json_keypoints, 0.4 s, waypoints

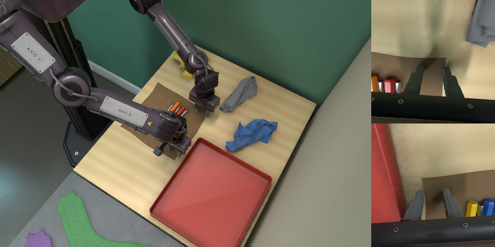R 513 -86 820, 0 0 -100, -100 0 0, 32. L 514 120 816, 0 1 -100, 100 -1 0, 33. Base. Camera 799 -510 1957, -24 42 -88, 85 53 2
{"right": {"points": [513.3, -86.4, 939.5, 539.5, -86.1, 819.5, 487.2, -85.9, 819.5]}, "left": {"points": [513.4, 119.3, 936.5, 540.2, 119.9, 816.5, 487.0, 120.3, 816.4]}, "base": [0.0, 0.0, 0.000]}

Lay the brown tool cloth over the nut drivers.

{"right": {"points": [514.1, -86.6, 937.0, 540.5, -86.3, 817.0, 488.2, -86.0, 817.0]}, "left": {"points": [513.2, 119.2, 934.7, 540.1, 119.8, 814.8, 486.9, 120.2, 814.6]}, "base": [-0.1, -0.1, 0.000]}
